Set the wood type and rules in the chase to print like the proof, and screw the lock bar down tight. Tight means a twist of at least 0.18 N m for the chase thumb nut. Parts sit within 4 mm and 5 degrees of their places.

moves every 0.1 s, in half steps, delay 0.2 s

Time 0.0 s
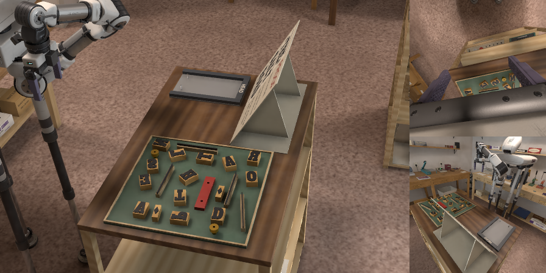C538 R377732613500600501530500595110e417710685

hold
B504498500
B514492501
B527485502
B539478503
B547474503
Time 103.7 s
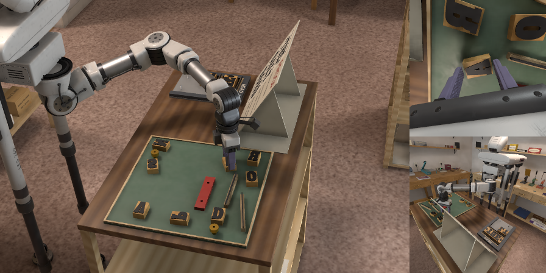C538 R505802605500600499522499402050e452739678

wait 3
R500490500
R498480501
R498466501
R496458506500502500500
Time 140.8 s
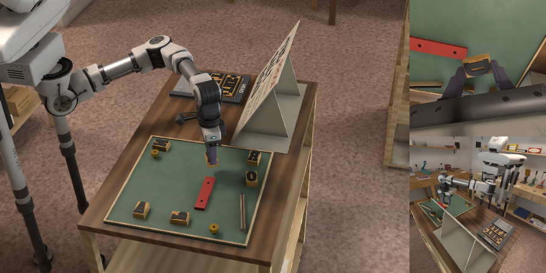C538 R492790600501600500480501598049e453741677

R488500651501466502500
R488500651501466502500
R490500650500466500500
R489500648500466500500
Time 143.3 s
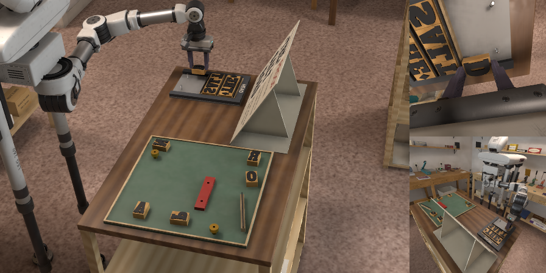C538 R481795735500600500404500529049e391747732

R500518500
R500522500
R501522502
R501518502
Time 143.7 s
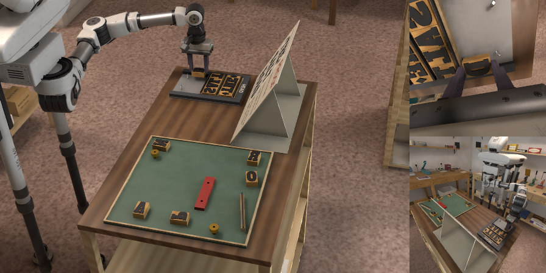C538 R481798735500600500404500529049e391749732

R501512502
R501508502
R500506504
hold
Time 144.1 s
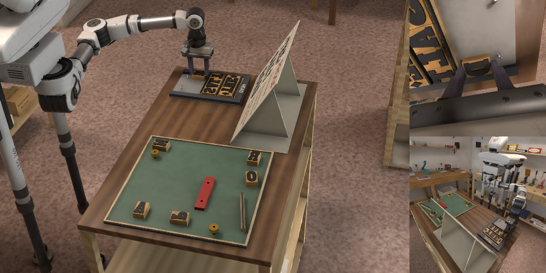C538 R481802736500600500404500529049e391751732

R501502502
R501502502503500501500
hold
hold
R501504502500500500510
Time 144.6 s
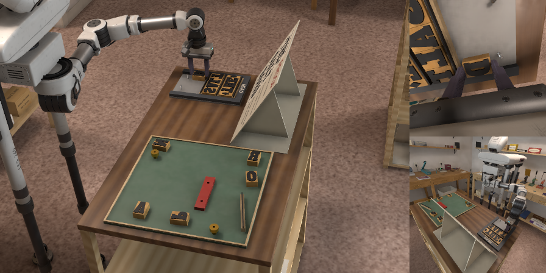C538 R481802736500600500404500529049e391751732

R501504502500500500505
hold
hold
R500500500
hold
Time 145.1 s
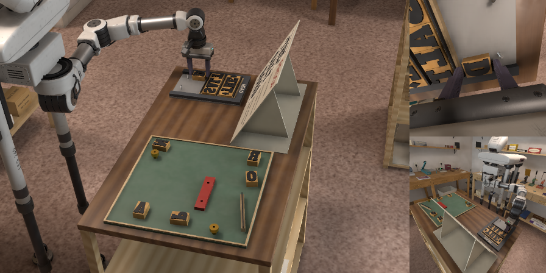C538 R481803736500600500404500529054e391751732

hold
hold
R500490500
R499480498
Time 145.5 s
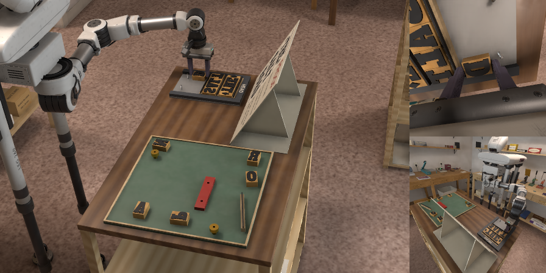C538 R481803736500600500404500529054e391751732

R497468490500498500500
R495462476500494500508
R489464452500488500500
R483470426500482500500
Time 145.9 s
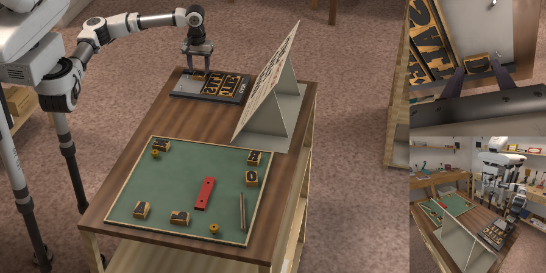C538 R480798735500600500404500528054e391749732

R476484398500474500500
R473494379498468501500
R470500368498466501500
R468500364498466501500
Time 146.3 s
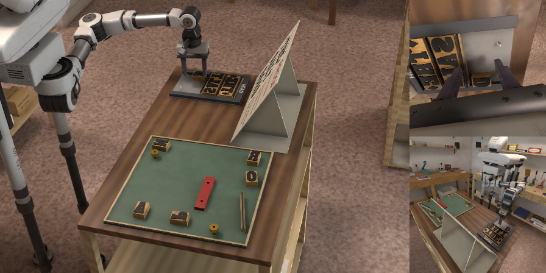C538 R476793717500600501401500512062e389745732

R469500361498466501500
R469502361498466501500
R469502361498466501500
R469500361497464499500
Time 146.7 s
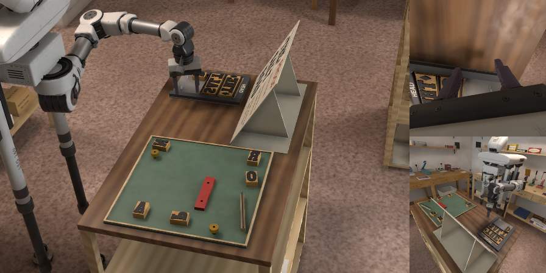C538 R470792688500600501401500487062e390742731

R470500360497464499500e564478472
R469502361498466501500
R470502360498466501500
R469500361498466501500
